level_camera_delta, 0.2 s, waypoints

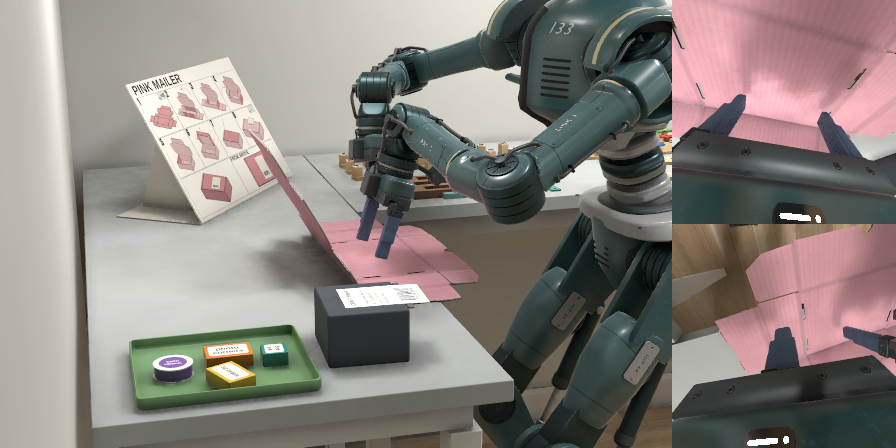R 58 524 1996, -4 96 -26, 27 -24 -93, 0. L 52 546 1812, -30 95 -8, 25 0 -97, 101. Base. Camera 1384, -1 27 96, 100 2 0

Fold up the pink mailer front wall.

R550513480507501504500 L490501490504500481500 B500500500
